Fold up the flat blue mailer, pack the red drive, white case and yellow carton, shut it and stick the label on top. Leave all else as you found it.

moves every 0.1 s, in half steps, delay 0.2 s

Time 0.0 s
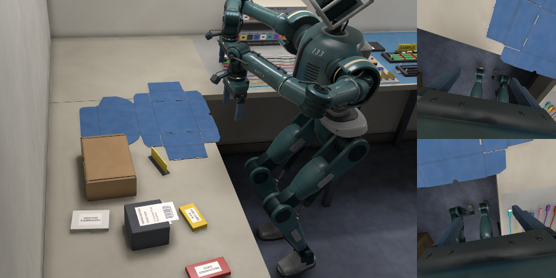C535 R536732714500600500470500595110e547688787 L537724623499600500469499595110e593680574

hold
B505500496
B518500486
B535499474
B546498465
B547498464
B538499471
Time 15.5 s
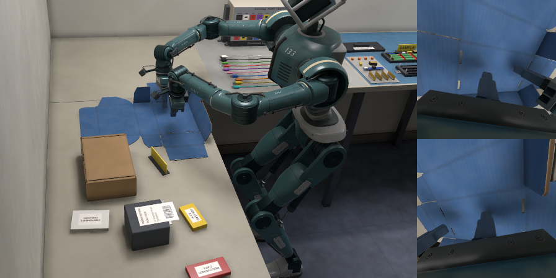C535 R477765682508594468478533592000e518708759 L487754658492595529478470593000e544700589

R505528493 L578462447477500494500
R501534498498500499500 L585472459477500494500
R502538501 L595486476479500492500
R502540501 L597500490483500493500
L591514495489500495500
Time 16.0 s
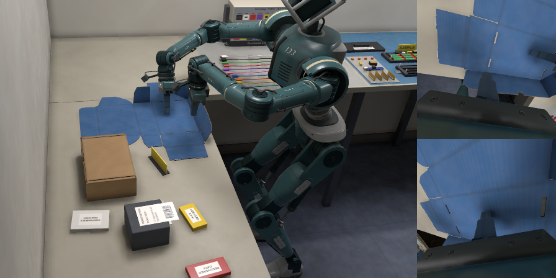C535 R480768678509590458478543588000e520712760 L507743644497600509477490597000e552689577

L566546497
L530578499497500498500
L507590500e494540501
L493580500e496530502
L464560489
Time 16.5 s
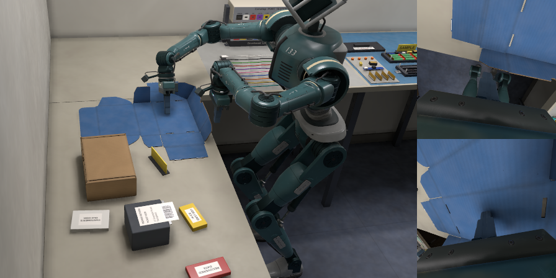C535 R480768678509590457478544587000e520712760 L527751642499600500476500597000e555692573

L435542481
L427524478
L434512483
L435500496
L429494511
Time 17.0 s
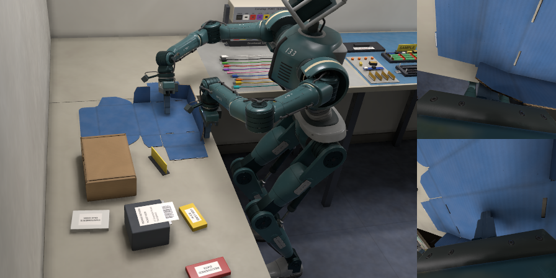C535 R480768678510590457478544587000e520713760 L517766639500600499476501597000e553698575

L432490535
L443488553e462492561
Re500510493 L463494564e466494562
L481506565e472500554
L501516562
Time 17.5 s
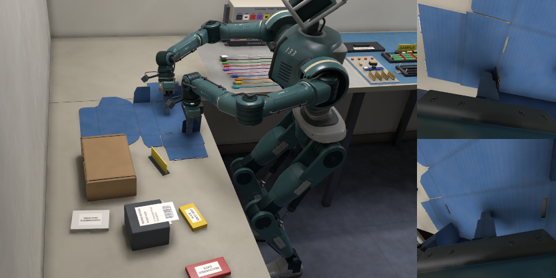C535 R480768678510590457478544587000e520712760 L501763645500600500476500597000e546698587

L513512555
L522514542
L521514529
L514510515
L502504504
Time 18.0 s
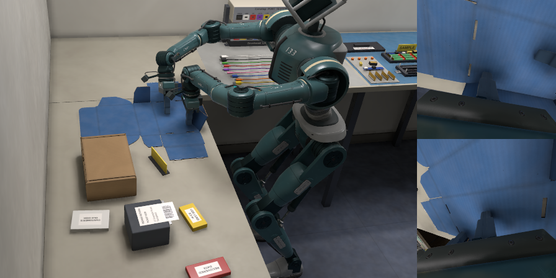C535 R480768678510590457478544587000e520712760 L502765661500600499476501597000e540699598

L473498483
L445494464
L427492447
L421490438e503490495
L431490425
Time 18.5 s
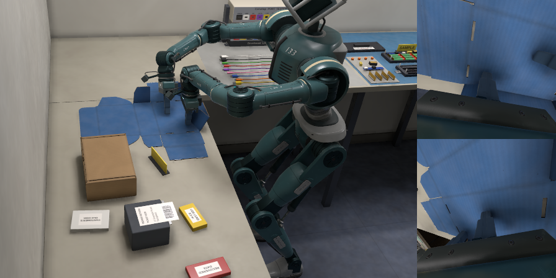C535 R480768678510590457478544587000e520712760 L499765659500600500476500597000e540700598

L446492413
L456494406
L462496405
L460504406
L460514414500500500500
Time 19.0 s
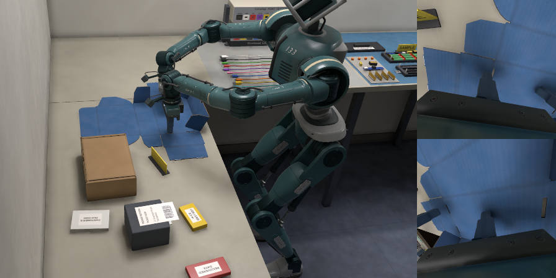C535 R480768678510590457478544587000e520712760 L483762638500600500476500597000e542698594

L466526440
L477534470
L487534494
L494526498
L496516499
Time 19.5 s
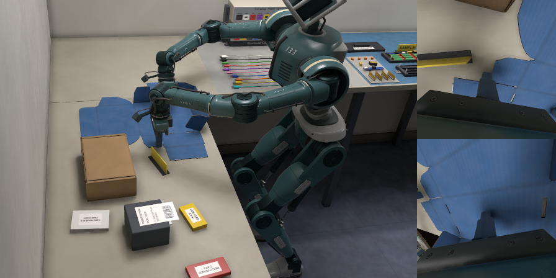C535 R480768678510590457478544587000e520712760 L475766620500600500476500597000e543701592

hold
hold
R502546501 L494508508e495494507
R502552501 L493504517
L492500519
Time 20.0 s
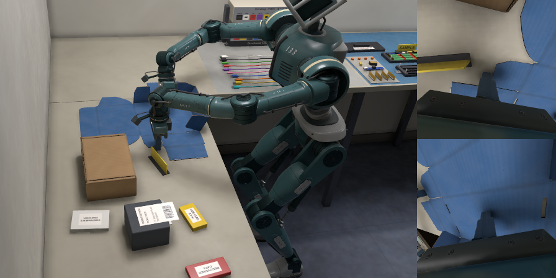C535 R480768678509590457478544587000e520712760 L474768620500600500476500597000e543703593

L493496510
L493484510
L492472511
L490462518
L490464518
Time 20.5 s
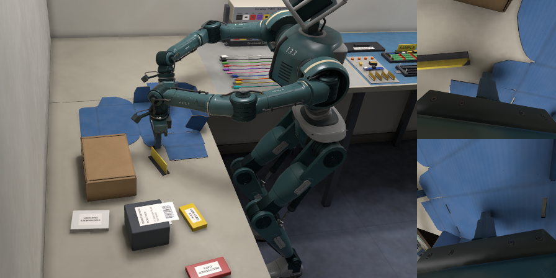C535 R480768678510590457478544587000e520712760 L474766621500600499476501597000e542701594

L494494501
L499530480
L500544478
R502552501 L499540492
L494526505
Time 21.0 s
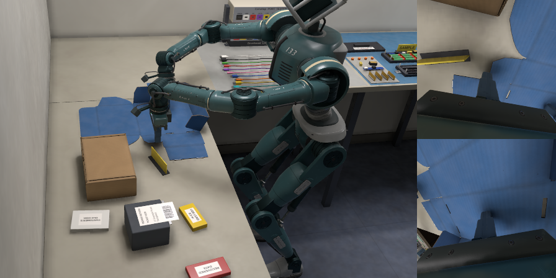C535 R480768678510590457478544587000e520712760 L474762621500600500476500597000e542699593

L492512511
L492490511
L492468514
L490454525e492468511
L486452537
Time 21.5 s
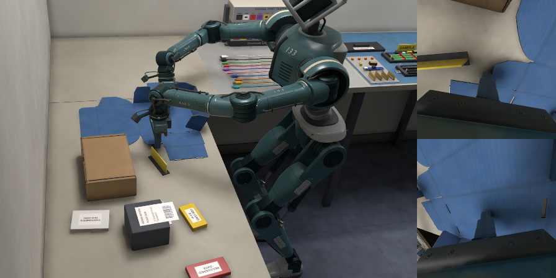C535 R480768678510590457478544587000e520712760 L474766621500600499476501597000e542701594

L482458553
L479470566
L478488570
L480500564
L482514558
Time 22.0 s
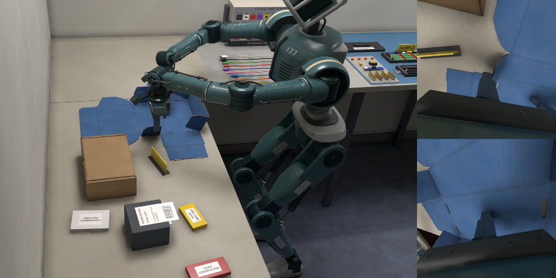C535 R480768678510590457478544587000e520712760 L471754632500600499476500597000e539695601

L481526555
L482538546
L485544536
L487546525
L491542516
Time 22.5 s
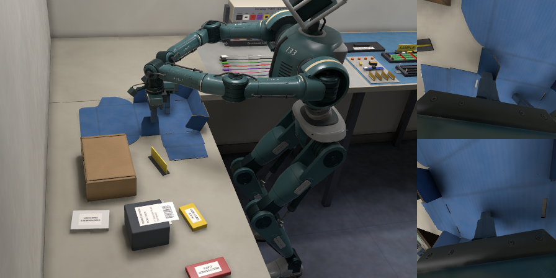C535 R480768678510590457478544587000e520712760 L468757647500600500476500597000e536698617

L493530507
L493514503500500500540
L493494507500500500540
L491478513500504500540
L491470516501528498540
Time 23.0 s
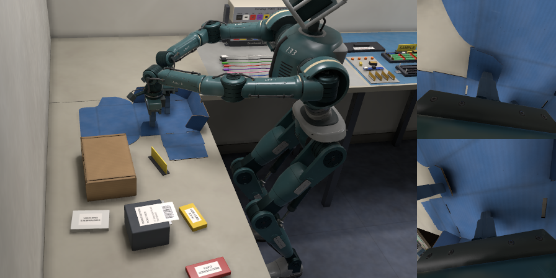C535 R480768678510590457478544587000e520712760 L467764651500600500476500597000e536702624

L491468513501554498540
L493464507501568498540
L493464500500574500540
Re501518491 L494464491500574500540e500472490
L496466485500572497540
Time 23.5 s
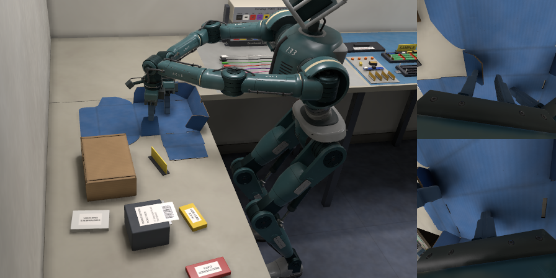C535 R480768678510590457478544587000e520712760 L466755655500600500509500600042e535698628

L498470479500572497540
L498476474501572498539
L500480468501572498500
L504490463500572500500
L503504461500568500500
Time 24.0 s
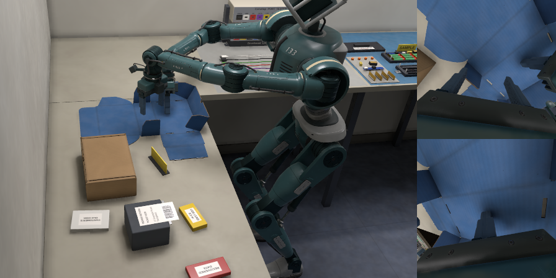C535 R480768678510590457478544587000e520712760 L466745651499600500570500571087e535692623

L502514465500558497500e508498464
L500514478500534497500
hold
L494506498501502498500
hold
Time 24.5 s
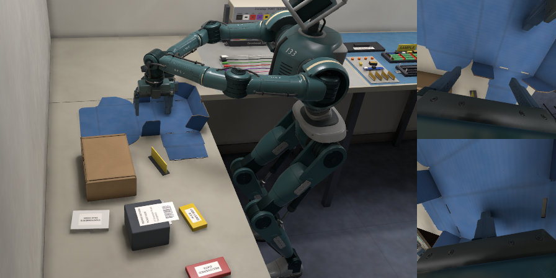C535 R480768678510590457478544587000e520713760 L468744642499600500597501525108e536691612

hold
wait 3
L491510499
hold
hold
L494506498
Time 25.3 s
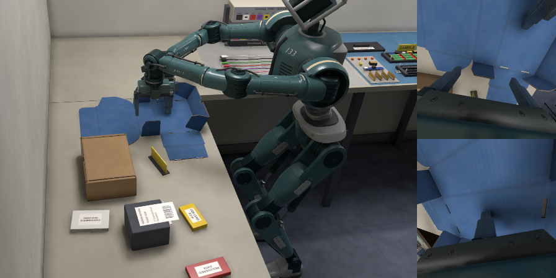C535 R480768678510590457478544587000e520713760 L468745642500600500597500524108e536691613

hold
hold
L496518495
L498532489
L499544487
L499546494
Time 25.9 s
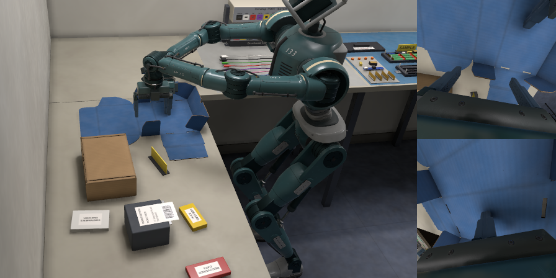C535 R480768678510590457478544587000e520713760 L468747641500600500597500524108e536692613

L497544498
L496538499
R500554500512502504500 L506528502
R501554498520504509500 L518518505
R501554498527504514500 L522502503500500497500
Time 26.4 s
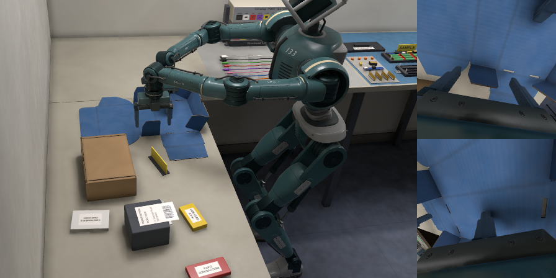C535 R480768678509590457478544587000e520713760 L468757640500600500597500524108e537697611

R503556500528504512500 L521484505502500494500
R503556500527504514500 L526472508502500490500
R501556498527504514500 L535468510503500485500
R501558498520502509500e497512476 L542472513504500483500e504480483
Re500514486 L550478516505500482500
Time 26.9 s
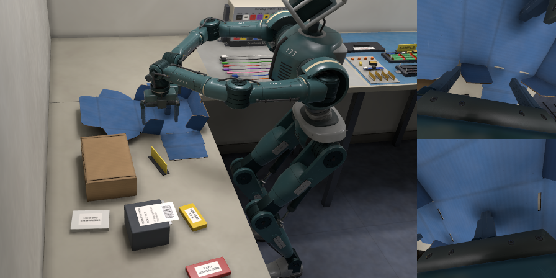C535 R480768678496597477476522595000e518708756 L475752642503600501597497524109e538696604

L556492515503500485500
L557504516
L559516514
L552524512
L544530511
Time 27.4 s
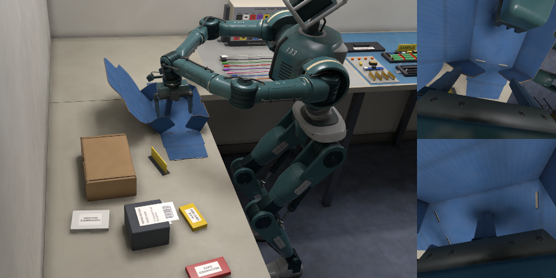C535 R480768678493598483476515596000e517705753 L489746645508600502597491524109e541691597

L533532508501500496484
L515530503501500498500
L492524497500500500473
L482524495498502503500
R503556500 L483526496498502506475
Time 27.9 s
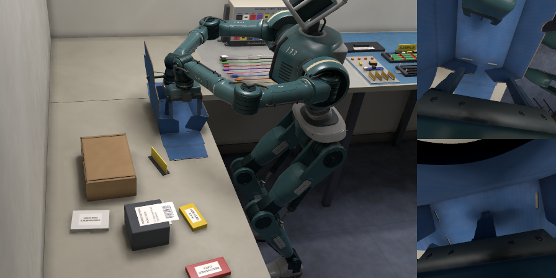C535 R480768678493598483476515596000e517706753 L497748647507600502597493524090e543693591

R503536500 L483526496500500507500
R503506500 L483524496498500506500
R507466507504500498500 L485526497499500504500
R509424519507500497500 L492532497500500500500
R508404535507500497500 L500536497
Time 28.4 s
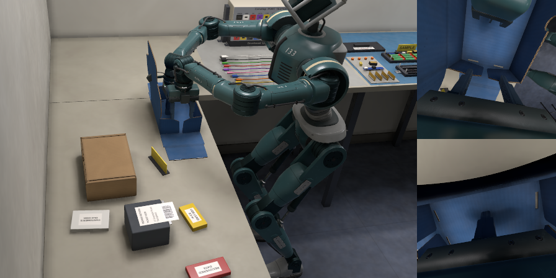C535 R480767678494598484476514596000e517705753 L494750647499600500597501524060e544693590

R504412549508500496500
R493436569511500495500
R484464586511500495500
R479484600509500494500
R477494603508500496500
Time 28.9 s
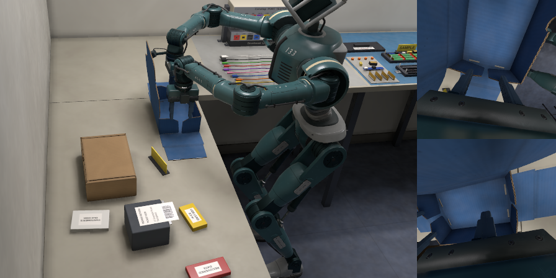C535 R482746691496600491477508597000e518694761 L493750647498600500597502524059e544693590

R475504599510500497500
R473516598511500495500
R472530600508500496500
R473540598
R472546595
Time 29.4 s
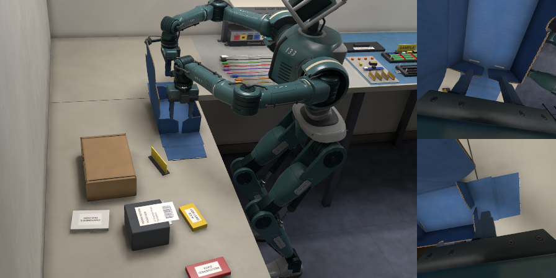C535 R476746719500600499477501597000e524693775 L493750647498600500597502524059e544693590

R473548591e527508538
R475560580
R480574564
R487576540
R492558514
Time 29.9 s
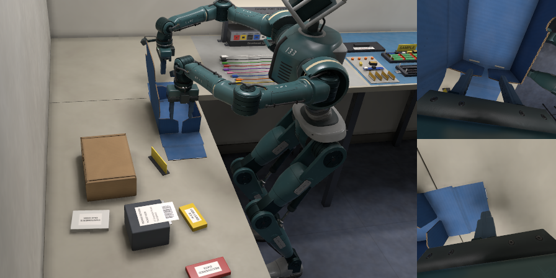C535 R470759743500600499477501597000e530697785 L493750647498600500597502524059e544693590

R496542502
R497528498
R497518498
hold
hold
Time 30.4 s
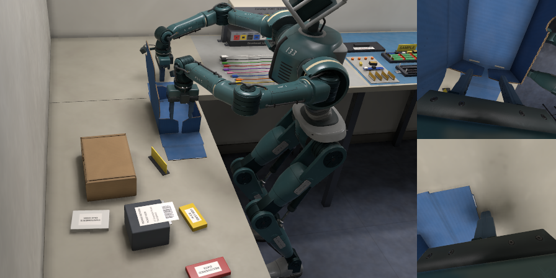C535 R469769747500600500477500597000e531701786 L493750646498600500597502524059e543693590

L503536500502500490494
L504538501504502483500
L504538501505502479500
L503536500504502481500
L500536500502502487500
hold
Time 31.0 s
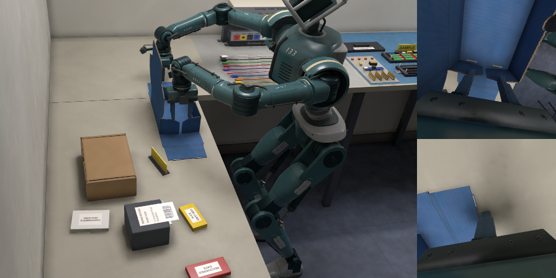C535 R469769747500600500477500597000e531702786 L494750647505600502597495523051e543694592

hold
R502514487 L498538503
R503510478500502500500 L497540508
R503504478 L495540514
R500498486 L495540518503502492500
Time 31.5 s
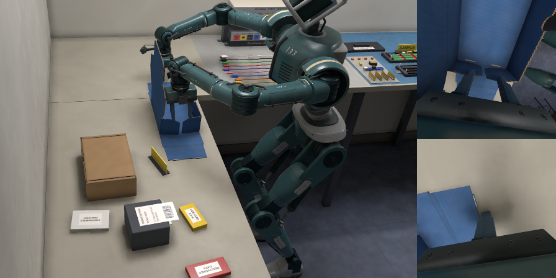C535 R470769746500600501477499597000e531701786 L494750647508600501597492523051e542694593

R500478486 L494540523
R499458480 L496540524
R503446468 L495540521
R504444459 L495540521
R505458455 L499540516e496516512
